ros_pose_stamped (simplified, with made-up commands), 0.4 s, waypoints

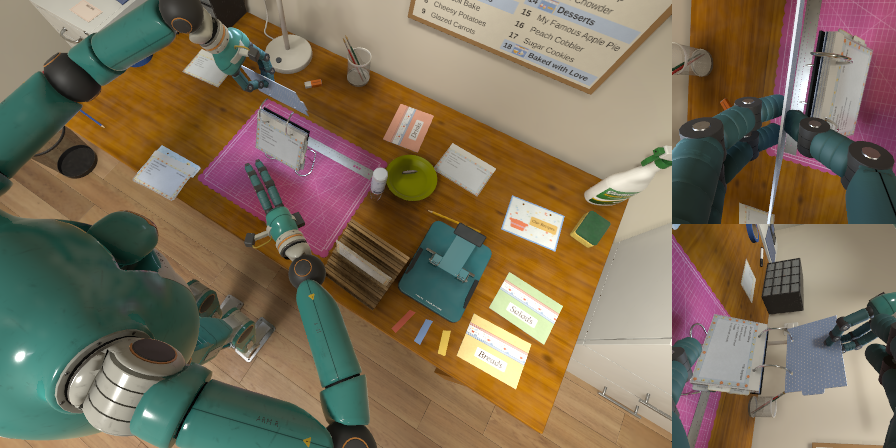R 396 -125 283, 45 88 -15, 17 8 98, 120, tips 0 -69 145, 12 68 147, -12 68 146. L 617 23 331, 38 -25 -89, -92 -11 -37, 0, tips 0 7 145, 12 -5 147, -12 -7 146. Base. Camera 218 -458 948, 28 20 -94, 55 -83 -1
right_pose: {position: {x: 0.3961, y: -0.1248, z: 0.2831}, orientation: {x: 0.219, y: 0.725, z: 0.642, w: 0.115}}
right_gripper: {position: 0.1198}
right_thumb: {thumb_x: 0.0000, thumb_y: -0.0691, thumb_z: 0.1455}
right_index: {index_x: 0.0115, index_y: 0.0680, index_z: 0.1465}
right_middle: {middle_x: -0.0115, middle_y: 0.0676, middle_z: 0.1465}
left_pose: {position: {x: 0.6167, y: 0.0226, z: 0.3308}, orientation: {x: -0.708, y: 0.666, z: -0.231, w: 0.042}}
left_gripper: {position: 0.0000}
left_thumb: {thumb_x: 0.0000, thumb_y: 0.0069, thumb_z: 0.1448}
left_index: {index_x: 0.0115, index_y: -0.0054, index_z: 0.1467}
left_middle: {middle_x: -0.0115, middle_y: -0.0070, middle_z: 0.1459}
base: {forward: 0.0000, left: 0.0000, turn_left: 0.000}

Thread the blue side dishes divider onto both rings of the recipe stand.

right_pose: {position: {x: 0.3962, y: -0.1246, z: 0.2830}, orientation: {x: 0.219, y: 0.726, z: 0.641, w: 0.116}}
right_gripper: {position: 0.1202}
right_thumb: {thumb_x: 0.0000, thumb_y: -0.0697, thumb_z: 0.1449}
right_index: {index_x: 0.0115, index_y: 0.0684, index_z: 0.1462}
right_middle: {middle_x: -0.0115, middle_y: 0.0679, middle_z: 0.1471}
left_pose: {position: {x: 0.5955, y: 0.0154, z: 0.3329}, orientation: {x: -0.715, y: 0.661, z: -0.223, w: 0.042}}
left_thumb: {thumb_x: 0.0000, thumb_y: -0.0075, thumb_z: 0.1371}
left_index: {index_x: 0.0115, index_y: 0.0085, index_z: 0.1397}
left_middle: {middle_x: -0.0115, middle_y: 0.0034, middle_z: 0.1409}
